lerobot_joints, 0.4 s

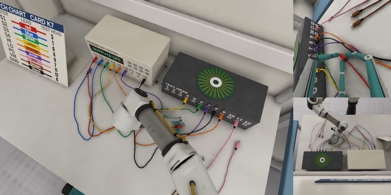R joints 115 40 -117 104 -122 94 119, 640 -311 17, 43 -59 -68, -40 55 -73, 23, tips 0 -18 199, 16 9 199, -15 9 200. Torso joints 253. Base. Camera 386 -288 724, 40 21 -89, 47 -88 0
{"j1.pos": 115.4, "j2.pos": 39.5, "j3.pos": -117.2, "j4.pos": 104.0, "j5.pos": -122.1, "j6.pos": 94.2, "j7.pos": 119.2, "grip.pos": 13, "thumb_x.pos": 0.0, "thumb_y.pos": -18.1, "thumb_z.pos": 199.3, "index_x.pos": 15.7, "index_y.pos": 8.9, "index_z.pos": 199.4, "middle_x.pos": -15.4, "middle_y.pos": 8.8, "middle_z.pos": 199.5, "t1.pos": 253.0, "forward.pos": 0.0, "left.pos": 0.0, "turn_left.pos": 0.0}

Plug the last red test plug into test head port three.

{"j1.pos": 115.0, "j2.pos": 39.5, "j3.pos": -117.3, "j4.pos": 103.9, "j5.pos": -122.4, "j6.pos": 93.9, "j7.pos": 119.3, "grip.pos": 4, "thumb_x.pos": 0.0, "thumb_y.pos": -9.1, "thumb_z.pos": 199.3, "index_x.pos": 8.6, "index_y.pos": 4.8, "index_z.pos": 199.5, "middle_x.pos": -7.4, "middle_y.pos": 4.7, "middle_z.pos": 199.6, "t1.pos": 253.0, "forward.pos": 0.0, "left.pos": 0.1, "turn_left.pos": 0.0}
